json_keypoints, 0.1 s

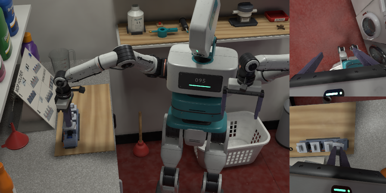R 342 -601 122, -1 0 -100, 99 11 -1, 13. L 325 181 282, 0 0 -100, 0 -100 0, 128. Base. Camera 1597 22 1312, -78 -15 -61, -19 98 -1
{"right": {"points": [342.4, -600.6, 242.1, 325.2, -602.7, 122.2, 358.1, -599.1, 122.0]}, "left": {"points": [325.5, 181.0, 401.9, 325.6, 106.9, 281.9, 325.4, 254.9, 281.8]}, "base": [0.0, 0.0, 0.000]}

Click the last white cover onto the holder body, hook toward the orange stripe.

{"right": {"points": [364.0, -595.9, 215.8, 354.5, -598.8, 95.8, 373.8, -593.2, 95.8]}, "left": {"points": [325.5, 180.7, 401.8, 325.5, 106.6, 281.9, 325.4, 254.6, 281.8]}}
